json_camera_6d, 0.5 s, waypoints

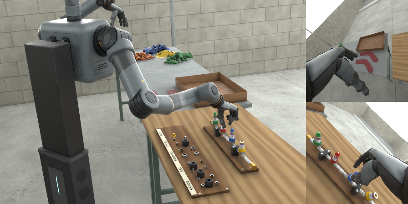R 344 100 1761, 12 92 38, 89 -27 36, 11, tips 17 27 124, 25 65 125, 6 43 75, -13 40 67. L -195 -430 2167, 7 94 34, -61 31 -73, 96, tips 17 13 122, 29 -106 123, 6 -107 125, -18 -107 121. Base. Camera 841, -7 -94 -34
{"right": {"position": [0.344, 0.100, 1.761], "rotation": [-0.433, -0.299, 0.850, 0.893, -0.268, 0.360], "gripper": 0.011, "thumb": [0.017, 0.027, 0.124], "index": [0.025, 0.065, 0.125], "middle": [0.006, 0.043, 0.075], "ring": [-0.013, 0.040, 0.067]}, "left": {"position": [-0.195, -0.430, 2.167], "rotation": [0.789, 0.155, -0.594, -0.610, 0.305, -0.731], "gripper": 0.096, "thumb": [0.017, 0.013, 0.122], "index": [0.029, -0.106, 0.123], "middle": [0.006, -0.107, 0.125], "ring": [-0.018, -0.107, 0.121]}, "base": [0.000, 0.000, 0.000]}

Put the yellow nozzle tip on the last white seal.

{"right": {"position": [0.206, 0.117, 1.879], "rotation": [-0.668, -0.203, 0.716, 0.738, -0.298, 0.605], "gripper": 0.011, "thumb": [0.017, 0.027, 0.124], "index": [0.025, 0.065, 0.125], "middle": [0.006, 0.044, 0.074], "ring": [-0.013, 0.040, 0.066]}, "left": {"position": [-0.195, -0.430, 2.168], "rotation": [0.789, 0.154, -0.595, -0.610, 0.306, -0.731], "gripper": 0.096, "thumb": [0.017, 0.013, 0.122], "index": [0.029, -0.106, 0.123], "middle": [0.006, -0.107, 0.125], "ring": [-0.018, -0.107, 0.121]}, "base": [0.000, 0.000, 0.000]}
